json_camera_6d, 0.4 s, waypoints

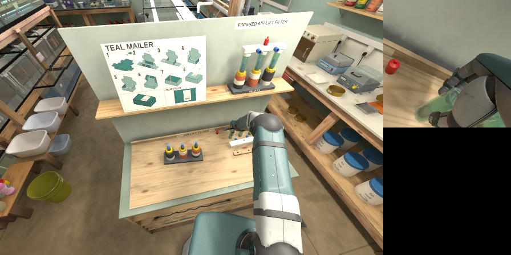R 287 33 1090, 0 65 76, 15 -75 64, 26, tips 15 23 124, 21 65 125, 4 63 125. Base. Head 14 49. Camera 1808, 0 -65 -76
{"arm": {"position": [0.287, 0.033, 1.090], "rotation": [-0.988, -0.117, 0.100, 0.154, -0.752, 0.640], "gripper": 0.026, "thumb": [0.015, 0.023, 0.124], "index": [0.021, 0.065, 0.125], "middle": [0.004, 0.063, 0.125]}, "base": [0.000, 0.000, 0.000], "head": [0.236, 0.864]}

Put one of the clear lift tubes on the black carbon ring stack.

{"arm": {"position": [0.287, 0.028, 1.082], "rotation": [-0.988, -0.117, 0.098, 0.153, -0.752, 0.641], "gripper": 0.009, "thumb": [0.016, 0.030, 0.123], "index": [0.021, 0.060, 0.124], "middle": [0.004, 0.062, 0.124]}, "base": [0.000, 0.000, 0.000], "head": [0.236, 0.864]}
